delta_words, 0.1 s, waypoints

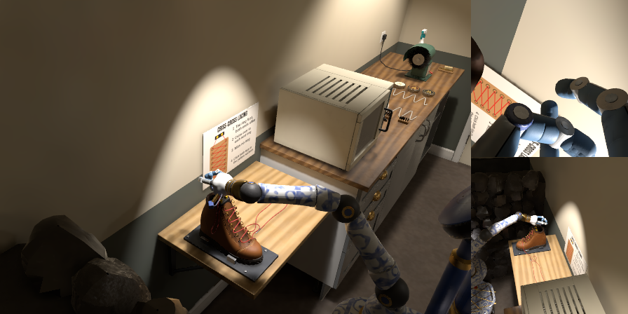R -72 953 1297, -65 32 69, -22 -95 23, 24, tips 0 29 99, 13 8 147, -13 8 147. Base. Camera 2038, 3 54 84, 100 -5 0

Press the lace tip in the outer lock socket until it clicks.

R right 0 tipaway 0 open 1t500502500i501501500m500501500 B500500500
